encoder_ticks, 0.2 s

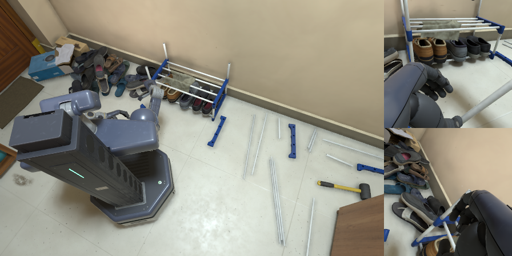R joints -32 19 51 106 20 -73 -39, 539 -198 373, 32 11 -94, 90 28 34, 18, tips 17 23 107, 17 70 108, 6 43 74, -10 41 66, -21 39 60. L joints 31 14 -40 72 71 -72 -37, 422 11 228, -36 -59 -72, -75 65 -15, 40, tips 15 -19 124, 21 -74 125, 4 -74 126, -12 -75 122, -28 -77 109. Torso joints 42. Base. Camera -473 -378 1586, 48 -4 -88, -18 -98 -5
1684,2262,2630,3258,2280,1219,1605,18,17,23,107,17,70,108,6,43,74,-10,41,66,-21,39,60,2406,2205,1595,2872,2851,1231,1622,40,15,-19,124,21,-74,125,4,-74,126,-12,-75,122,-28,-77,109,42,0,0,2048

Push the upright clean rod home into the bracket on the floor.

1683,2262,2630,3258,2280,1219,1605,19,17,24,107,17,70,108,6,44,73,-10,41,66,-21,39,60,2406,2215,1605,2801,2887,1214,1574,40,15,-19,124,21,-74,126,4,-75,125,-12,-75,122,-28,-77,109,42,0,0,2048
